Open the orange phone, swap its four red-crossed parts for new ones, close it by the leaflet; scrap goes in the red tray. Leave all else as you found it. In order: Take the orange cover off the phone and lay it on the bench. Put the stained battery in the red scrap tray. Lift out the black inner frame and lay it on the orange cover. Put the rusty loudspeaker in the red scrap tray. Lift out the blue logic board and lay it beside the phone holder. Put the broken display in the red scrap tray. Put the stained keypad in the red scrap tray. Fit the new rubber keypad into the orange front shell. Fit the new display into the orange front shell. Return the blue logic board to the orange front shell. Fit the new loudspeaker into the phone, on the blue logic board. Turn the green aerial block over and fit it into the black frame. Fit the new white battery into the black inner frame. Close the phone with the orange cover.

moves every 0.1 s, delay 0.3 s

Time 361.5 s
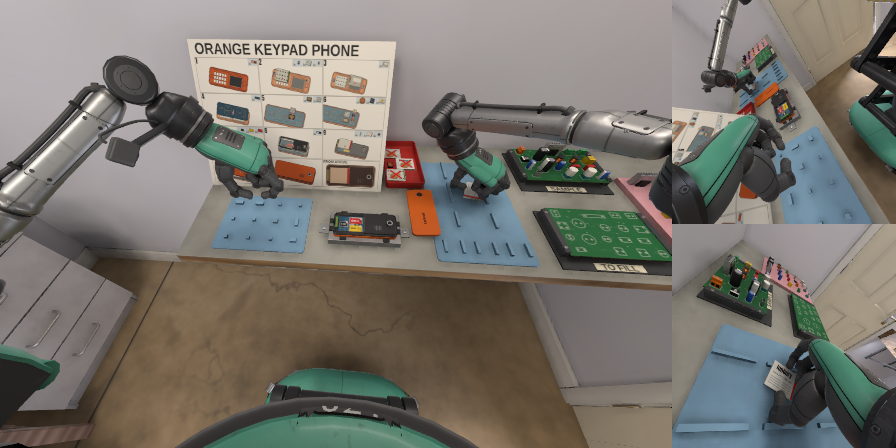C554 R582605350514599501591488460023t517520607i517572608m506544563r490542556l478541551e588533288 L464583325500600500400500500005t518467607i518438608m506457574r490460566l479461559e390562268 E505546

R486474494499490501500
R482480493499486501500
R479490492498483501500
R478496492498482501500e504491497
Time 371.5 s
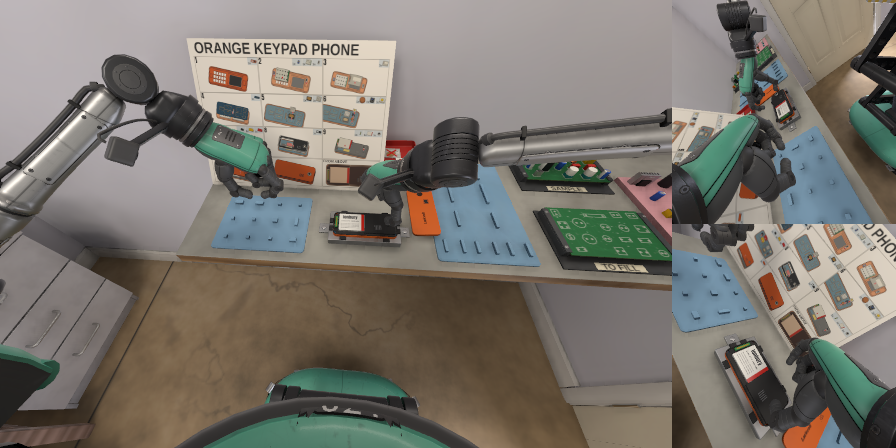C554 R522594329501600497451503587039t515510614i515584616m506543574r490540565l479539559e607517272 L465583325500600500400500500005t518467607i518438608m506457574r490460566l479461559e390562268 E505546

R516499505499482499500e505500494
R516500505500482499500
R516501504500482499500
R516502504499481500500
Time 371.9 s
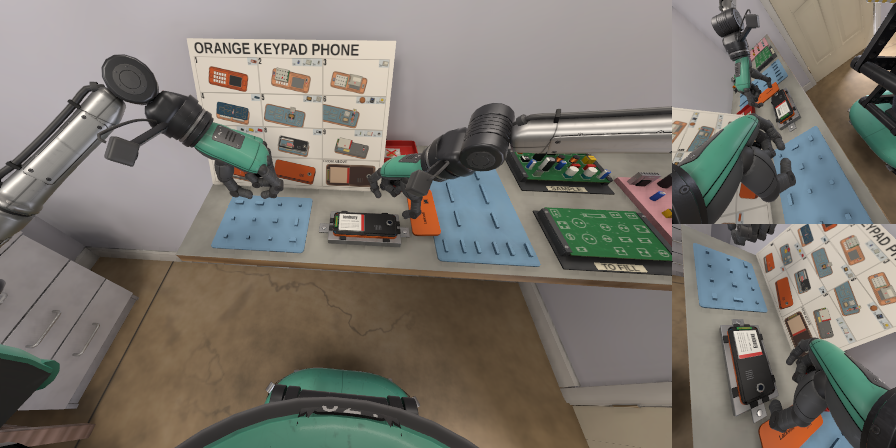C554 R530594331502600496430504571039t515510614i515584616m506543574r490540566l479539559e611517269 L464583325500600500400500500005t518467607i518438608m506457574r490460566l479461559e390562268 E505546

R517500505499481500500
R517500505500482499500
R515501504500482499500
R514502504500481499500
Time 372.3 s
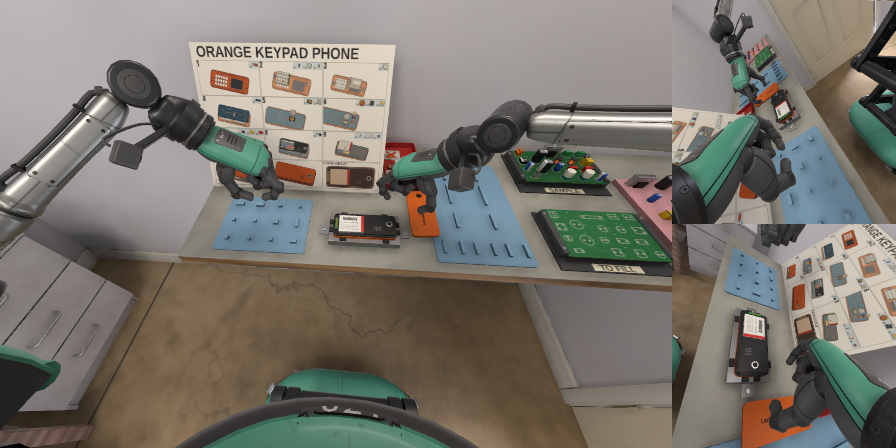C553 R537596334504600497413505550039t515510614i515584616m506543574r490540566l479539559e613523267 L465584325500600500400500500005t518467607i518438608m506457574r490460566l479461559e390562269 E505546

R513506504500482500500
R513511504500484500500e496506506
R511513503500488499500e495505507
R508513502500492499500
